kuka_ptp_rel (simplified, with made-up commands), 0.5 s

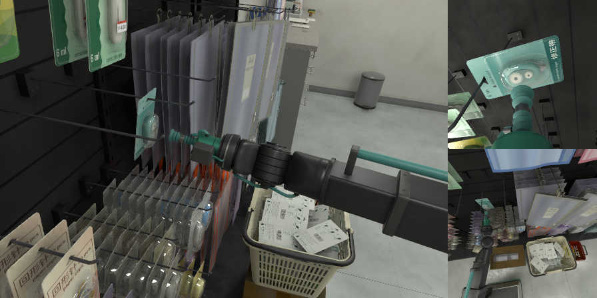R joints -78 89 78 83 120 -14 -27, 180 820 1174, -1 99 11, -4 11 -99, 40. Torso joints 664. Camera -336 603 1489, 83 18 -52, 26 -96 7

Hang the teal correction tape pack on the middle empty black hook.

PTP_REL {A1 1.21, A2 2.61, A3 -29.2, A4 -29.3, A5 -44.13, A6 -0.44, A7 43.59}
